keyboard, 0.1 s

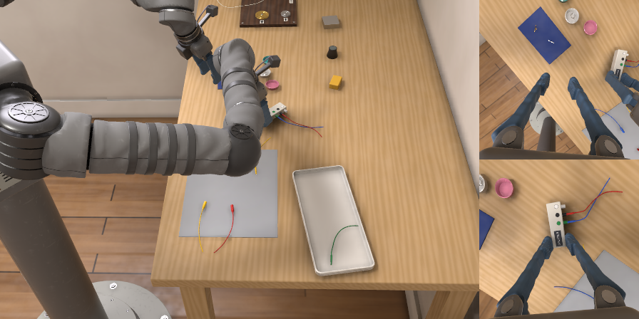R 8 1039 1121, 24 95 21, 66 0 -76, 26. L -126 968 1229, 24 94 23, 65 2 -76, 39. Camera 1872, -4 73 68, 100 5 0

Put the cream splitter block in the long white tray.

R> d4 r15 s8 e1 x26
